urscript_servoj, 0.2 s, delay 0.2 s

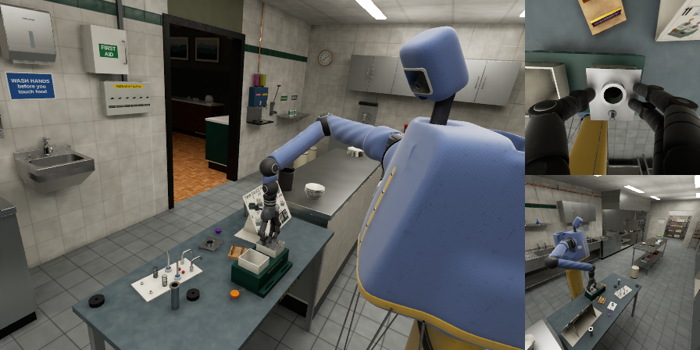R joints 94 58 -120 121 -67 -9 -105, 564 -353 157, -6 1 -100, -26 -97 1, 59, tips 0 -40 176, 15 44 178, -15 39 178. Torso joints 907. Base. Camera 250 842 921, 28 -90 -34, -94 -32 8
servoj([1.6372, 1.0070, -2.0918, 2.1091, -1.1738, -0.1485, -1.8270])
rq_move(156)
set_thumb([0.000, -0.040, 0.176])
set_index([0.015, 0.044, 0.178])
set_middle([-0.015, 0.039, 0.178])
set_torso([0.907])
set_base([0.000, 0.000, 0.0000])

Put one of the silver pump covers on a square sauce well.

servoj([1.6751, 1.0100, -2.0668, 2.1152, -1.2016, -0.1544, -1.7507])
rq_move(153)
set_thumb([0.000, -0.042, 0.176])
set_index([0.015, 0.041, 0.178])
set_middle([-0.015, 0.040, 0.178])
set_base([0.000, 0.000, 0.0001])
